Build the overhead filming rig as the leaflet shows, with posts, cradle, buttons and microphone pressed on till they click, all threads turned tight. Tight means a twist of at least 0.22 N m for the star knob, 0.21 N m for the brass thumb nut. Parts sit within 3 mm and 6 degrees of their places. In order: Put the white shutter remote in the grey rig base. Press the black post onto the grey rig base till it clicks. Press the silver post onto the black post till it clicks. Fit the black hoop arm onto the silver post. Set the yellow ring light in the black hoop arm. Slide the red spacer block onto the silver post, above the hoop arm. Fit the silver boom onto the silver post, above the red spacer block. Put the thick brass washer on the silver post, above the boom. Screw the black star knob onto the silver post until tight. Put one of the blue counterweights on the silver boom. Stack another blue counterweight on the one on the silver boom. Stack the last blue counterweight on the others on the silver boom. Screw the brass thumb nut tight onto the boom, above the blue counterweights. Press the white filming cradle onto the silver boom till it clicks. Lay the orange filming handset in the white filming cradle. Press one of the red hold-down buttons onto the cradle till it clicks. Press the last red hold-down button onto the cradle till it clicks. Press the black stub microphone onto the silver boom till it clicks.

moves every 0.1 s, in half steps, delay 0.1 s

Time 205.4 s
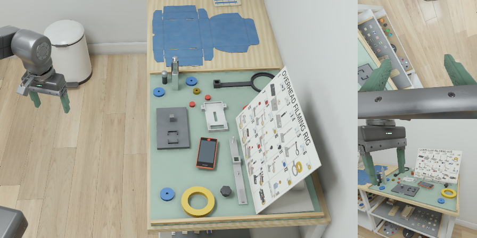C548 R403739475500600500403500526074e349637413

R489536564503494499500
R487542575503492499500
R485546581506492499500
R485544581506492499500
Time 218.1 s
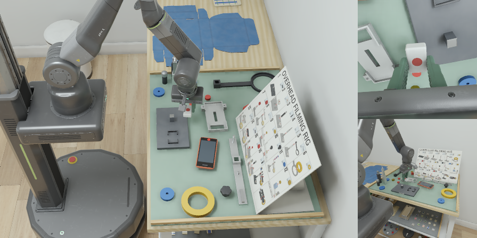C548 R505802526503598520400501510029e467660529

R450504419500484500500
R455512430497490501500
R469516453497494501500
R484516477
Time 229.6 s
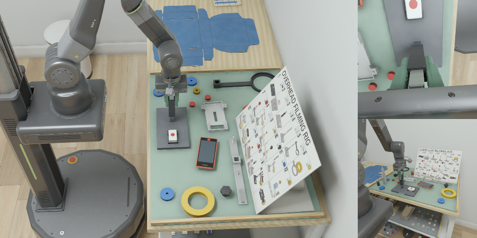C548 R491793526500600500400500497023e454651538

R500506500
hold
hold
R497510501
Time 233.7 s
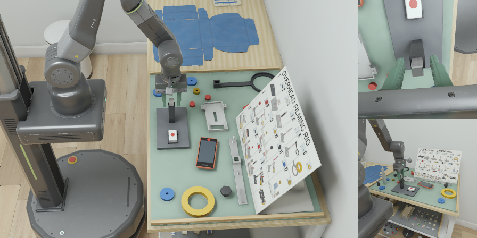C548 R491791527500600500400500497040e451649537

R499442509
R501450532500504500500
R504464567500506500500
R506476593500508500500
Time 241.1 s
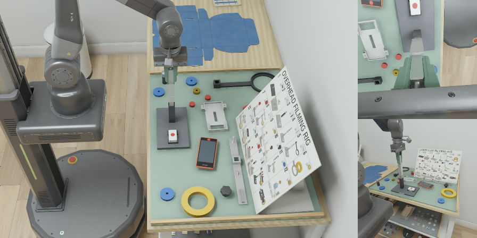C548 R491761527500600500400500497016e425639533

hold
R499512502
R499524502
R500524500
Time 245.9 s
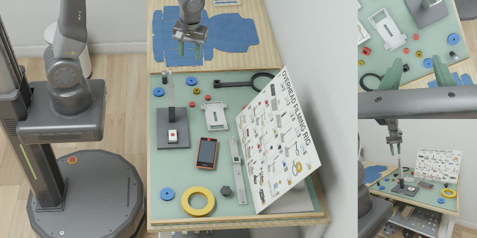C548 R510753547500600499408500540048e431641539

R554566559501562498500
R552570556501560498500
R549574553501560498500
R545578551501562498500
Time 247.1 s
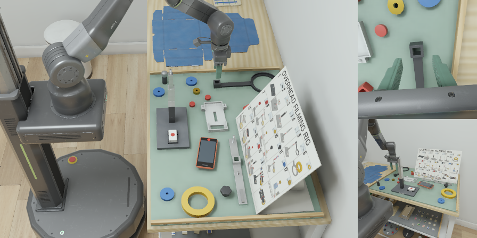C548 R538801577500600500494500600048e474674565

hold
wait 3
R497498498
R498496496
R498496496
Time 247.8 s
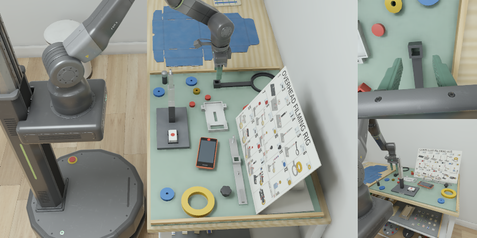C548 R538802578500600500494500600048e475676566

hold
hold
hold
R499508497
R499518497
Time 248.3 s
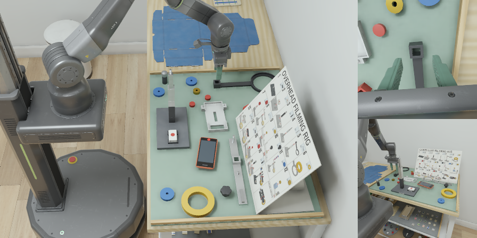C548 R538801577500600500494500600048e475675565

R499534497500502500500
R499544497
R498544496
R499536497
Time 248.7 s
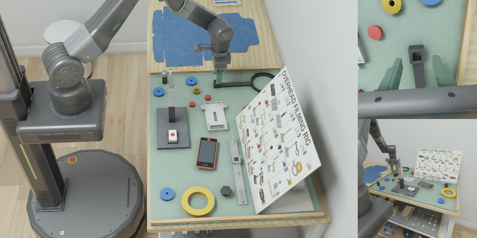C548 R538809577500600500495500600048e478680567

R498528499
R498520499
R498510499
R498502499
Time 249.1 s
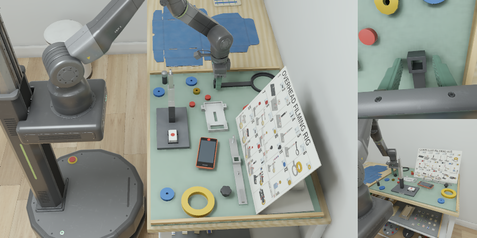C548 R538816577500600500495500600048e481684568

hold
hold
R498498499502500501460
R498498499502500501460
R499498497500500500460
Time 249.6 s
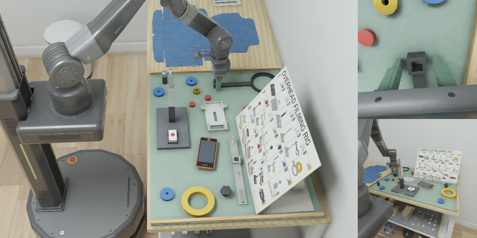C548 R538816577500600500495500600048e481685568

R498498499500500500460
R498498499500500500473
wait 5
R498484499
R495468497
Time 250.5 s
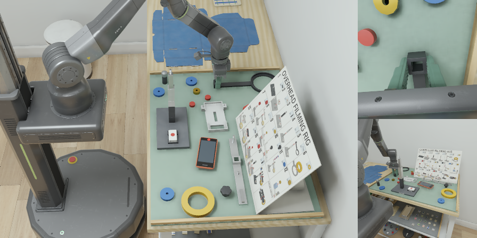C548 R538816577500600500495500600027e481685568

R483444493501504498500
R465426487501510498500
R448416480500522500500
R437416476500532500500
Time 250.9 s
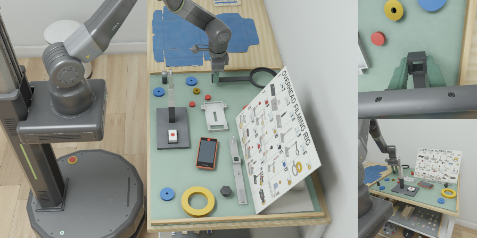C548 R534805575500600501499499600027e475675565

R434418473500542500500
R434418473500548500500
R436418470500550500500
R436416466500550500500
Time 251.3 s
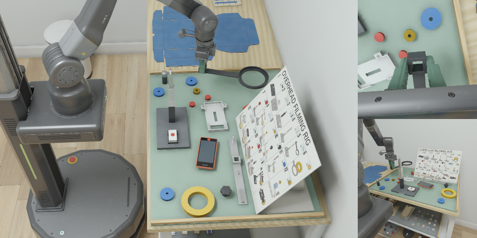C548 R520787570500600501529499596027e460659558

R440416461499552502500
R444414458499552502500
R451414454500550500500
R455414449500550500500
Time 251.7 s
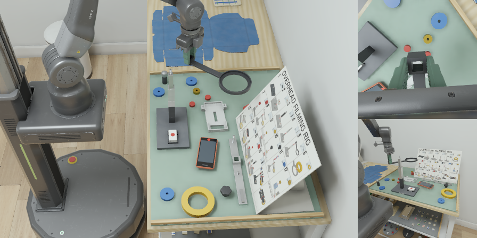C548 R507769562500600501564500577027e441646549

R459416442500552500500
R466416439498552499500
R472416434497550501500
R477418430499550502500
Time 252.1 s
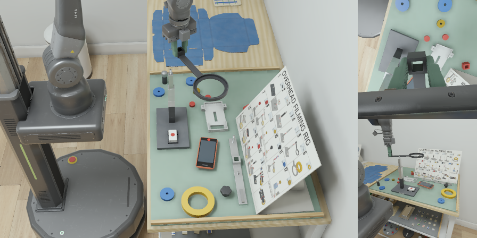C548 R498750550501600501589499546027e423639538

R479424426500546500500
R480436425500540500500
R481480430497530501500
R485526442497520501500
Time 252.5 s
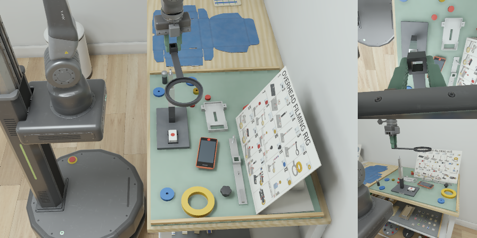C548 R493734534501600501599499513027e409637531

R493540467
R499532487500504500500
R501518498
hold
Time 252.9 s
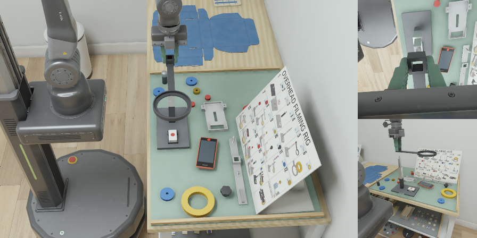C548 R491740526500600501600500503027e410637531

hold
hold
R498498499497500501500
R498500499
R500508500500498500500
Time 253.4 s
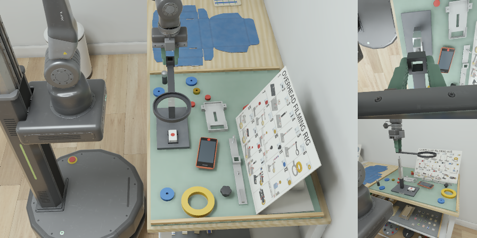C548 R491741526500600500600500503027e411637531

R500516500
R498524499
R498528499
R498528499
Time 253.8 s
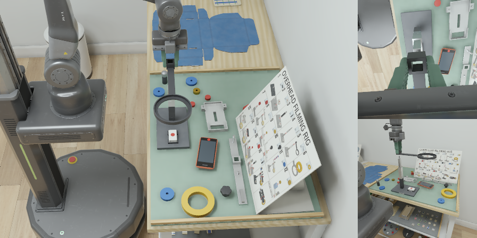C548 R491744526500600501600500503027e413637531

R498524499
R500520500
R500518500
R500516500
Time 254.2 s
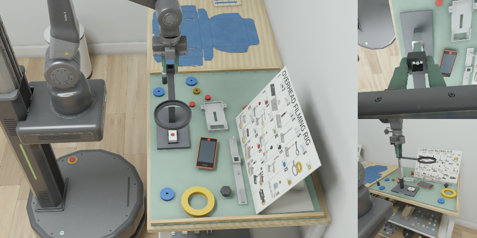C548 R491750526500600501600500503027e416637532

R498512499
hold
hold
hold
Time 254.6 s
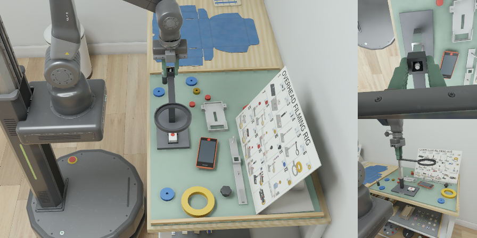C548 R491753526500600501600500503027e418638532

hold
hold
R499500502
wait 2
R499510502
R500522500
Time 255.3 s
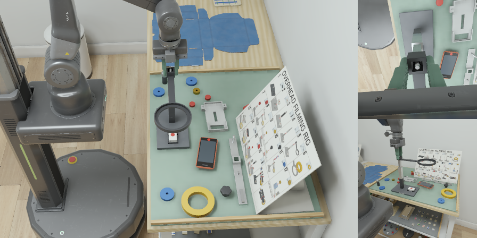C548 R491753526500600500600500503027e418638532

R500534500
R499540502
R499542502
R497540501
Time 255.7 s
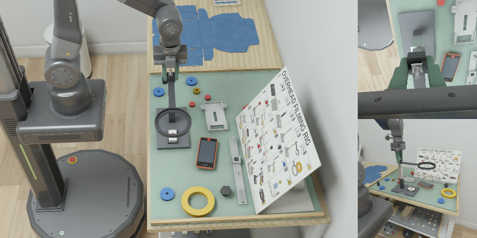C548 R491760526500600500600500503027e423639533

R497530501
R500520500
hold
hold
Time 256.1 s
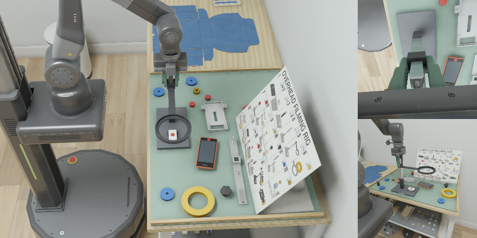C548 R491767526500600500600500503027e429640533

hold
hold
R497502501502500501516
hold
hold
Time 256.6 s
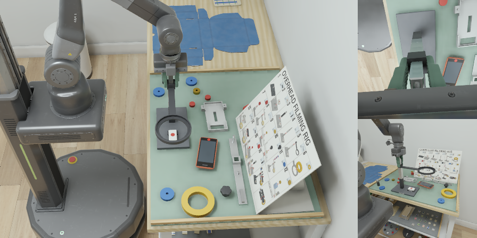C548 R491767526500600501600500503027e429640533

hold
hold
hold
R500492500
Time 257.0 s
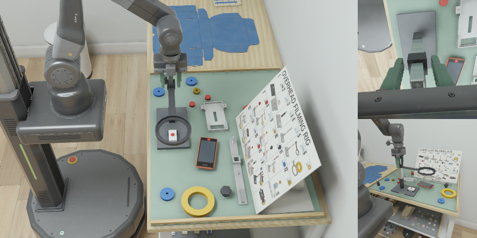C548 R491768526500600501600500503043e429640533

R500480500
R498466499
R498454499
R499446502
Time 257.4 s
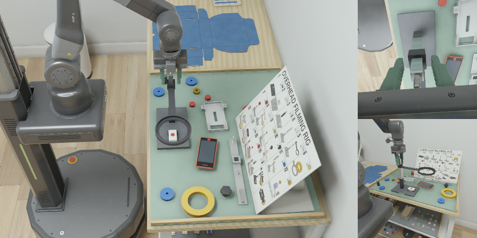C548 R491762526500600501600500503043e426639533

R499444502
R500444500
R498444499
R505452484
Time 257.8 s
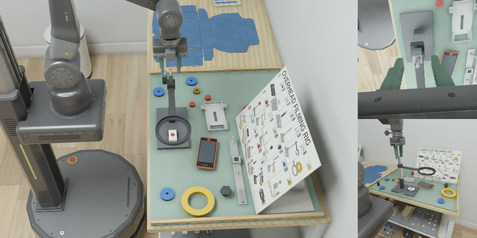C548 R491750526500600501600500503043e417638532

R514466457
R526482431
R533498414
R534510408
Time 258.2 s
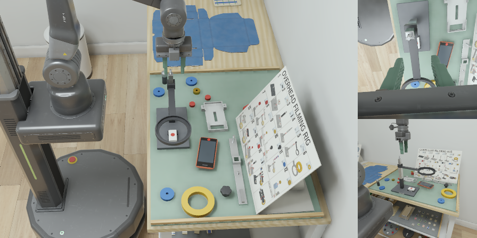C548 R495744515500600502600500503043e416637530

R534514405498500499500
R534518405
R534524408
R532530411497500501500
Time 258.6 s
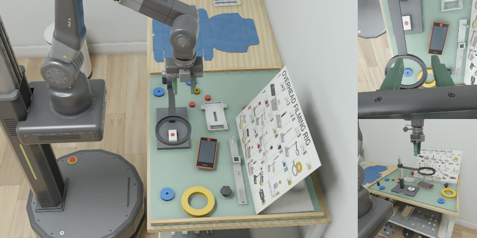C548 R503747494500600501600500503043e428640525

R531536413
R530540414
R529546416
R529550419
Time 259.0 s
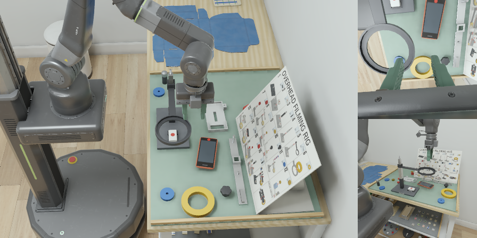C548 R510756474499600501600501503043e442646516

R527554422498500499500
R526556424
R525558425
R524564430498500499500
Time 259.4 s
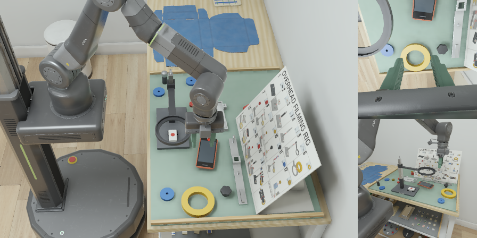C548 R516768457499600500600500503043e455655504

R524568434
R521574439
R517580449
R514582461
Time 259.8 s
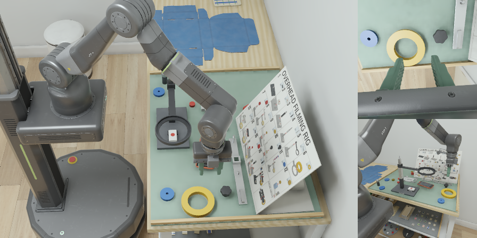C548 R522784442500600500600500503043e466667493

R509580475
R503566488
R501544496
R498522499498500499500
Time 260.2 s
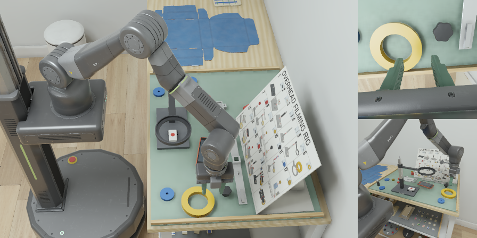C548 R524801437500600500600500503043e474679486

R497508501
hold
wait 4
R498496503
hold
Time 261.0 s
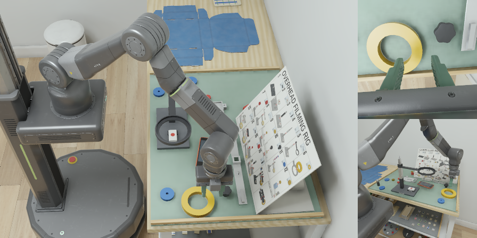C548 R524803437500600499600500503043e475681485

hold
hold
R499510504
R498526506
